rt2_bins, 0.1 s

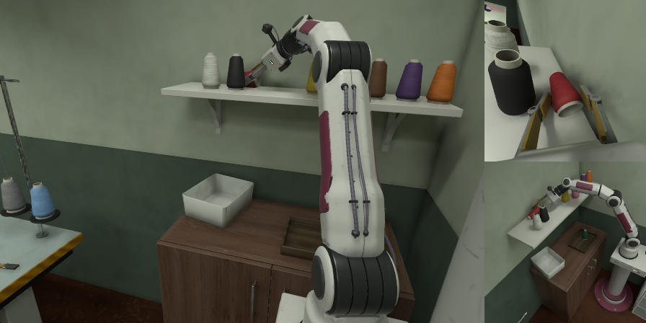R 380 -643 1333, 71 -48 -51, -25 -85 46, 68. Camera 102 445 1424, 25 -90 -36, -96 -28 3

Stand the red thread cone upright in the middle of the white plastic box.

0 128 128 127 128 128 128 134
